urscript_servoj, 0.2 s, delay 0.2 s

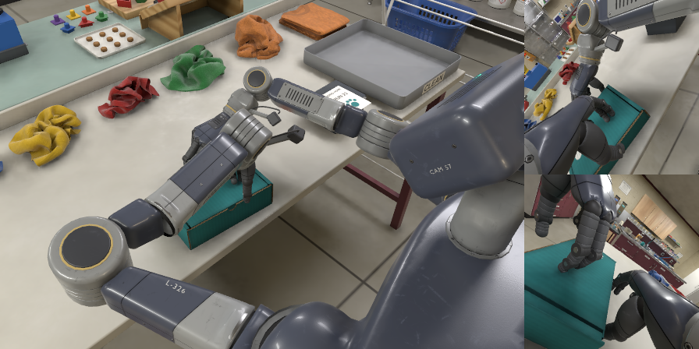R joints 20 76 -63 43 114 -77 -69, 619 -39 837, -1 33 -94, 9 94 33, 62, tips 15 8 124, 24 86 125, 7 85 125, -10 40 66, -22 39 59. L joints 17 101 -85 94 75 -76 56, 483 -32 885, -8 4 -100, -91 41 9, 52, tips 16 -16 124, 23 -85 125, 6 -80 125, -10 -42 58, -22 -41 54. Torso joints 410. Base. Camera -29 382 1555, 53 -49 -69, -68 -73 0
servoj([0.3416, 1.3316, -1.1069, 0.7473, 1.9863, -1.3368, -1.2124]) # right
rq_move(89) # right
set_thumb([0.015, 0.008, 0.124]) # right
set_index([0.024, 0.086, 0.125]) # right
set_middle([0.007, 0.085, 0.125]) # right
set_ring([-0.010, 0.040, 0.066]) # right
set_little([-0.022, 0.039, 0.059]) # right
servoj([0.3047, 1.7578, -1.4795, 1.6486, 1.3086, -1.3210, 0.9769]) # left
rq_move(117) # left
set_thumb([0.016, -0.016, 0.124]) # left
set_index([0.023, -0.085, 0.125]) # left
set_middle([0.006, -0.080, 0.125]) # left
set_ring([-0.010, -0.042, 0.058]) # left
set_little([-0.022, -0.041, 0.054]) # left
set_torso([0.410])
set_base([0.000, 0.000, 0.0000])

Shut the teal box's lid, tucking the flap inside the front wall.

servoj([0.3409, 1.3318, -1.1066, 0.7453, 1.9866, -1.3372, -1.2134]) # right
rq_move(90) # right
set_thumb([0.015, 0.009, 0.124]) # right
set_little([-0.021, 0.039, 0.059]) # right
servoj([0.3032, 1.7466, -1.4861, 1.6457, 1.3100, -1.3204, 0.9744]) # left
rq_move(104) # left
set_thumb([0.016, -0.013, 0.124]) # left
set_index([0.024, -0.086, 0.125]) # left
set_middle([0.006, -0.083, 0.125]) # left
set_little([-0.022, -0.041, 0.053]) # left
set_base([0.000, 0.000, -0.0002])
